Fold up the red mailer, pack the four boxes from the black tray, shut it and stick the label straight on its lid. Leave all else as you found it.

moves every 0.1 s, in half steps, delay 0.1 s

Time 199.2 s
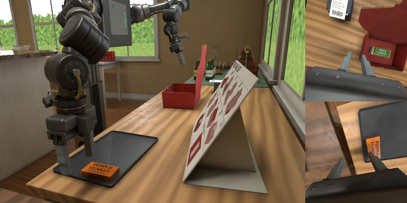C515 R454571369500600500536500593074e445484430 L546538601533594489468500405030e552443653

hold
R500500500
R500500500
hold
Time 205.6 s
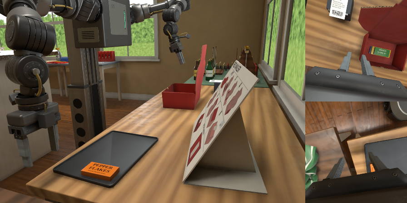C515 R428571379500600500536500593074e404471427 L546538601532594489468500405030e552443653

hold
hold
R525500492
R551500481
R567500478
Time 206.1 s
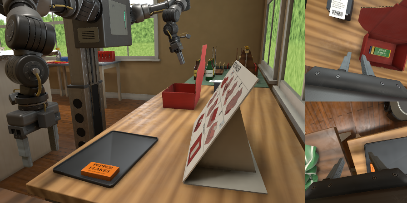C515 R431571378500600500536500593074e409473426 L546538601533594489468500405030e552443653

R555500480
R534500488
hold
hold
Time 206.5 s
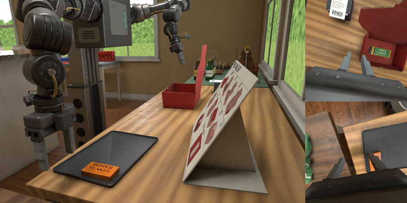C515 R441571374500600500536500593074e418477426 L547539601532594489468500405030e552443653

hold
hold
hold
hold
